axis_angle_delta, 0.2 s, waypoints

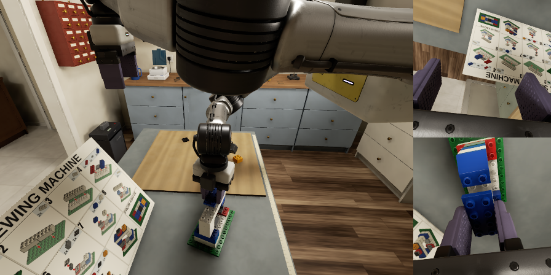R 408 126 146, 0 0 -100, -91 41 0, 31. L 614 49 442, 0 0 -100, 0 100 0, 94. Base. Camera 437 516 549, -3 -86 -50, -100 3 0

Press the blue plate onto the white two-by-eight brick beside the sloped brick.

right position: 0.0 -0.2 -2.6; gripper: 0.0
left position: 0.0 0.0 0.1
base: 0.1 0.0 0.0
